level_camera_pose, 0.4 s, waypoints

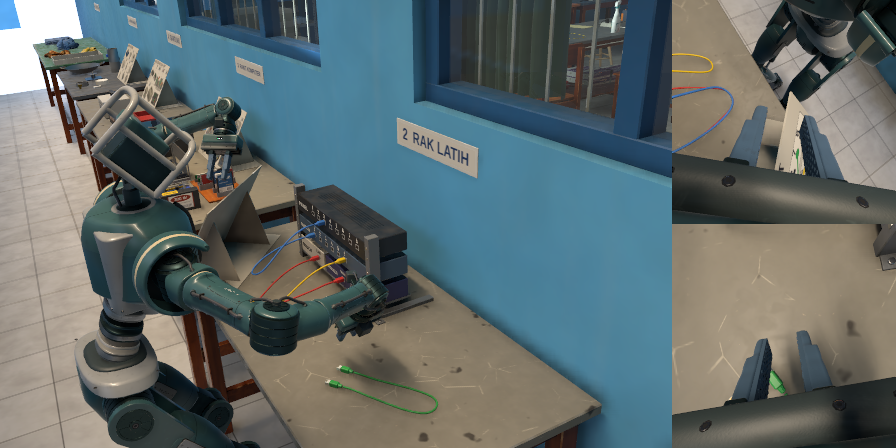R -32 879 1304, -29 82 49, 86 -1 52, 26. L -385 607 1738, -17 76 -62, -97 -1 26, 34. Base. Camera 1742, -3 41 91, 100 7 0
R492720576471582549586499552026 L404652684483576438403499526034 B500500500

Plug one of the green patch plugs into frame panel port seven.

R493726564453582533556499583026
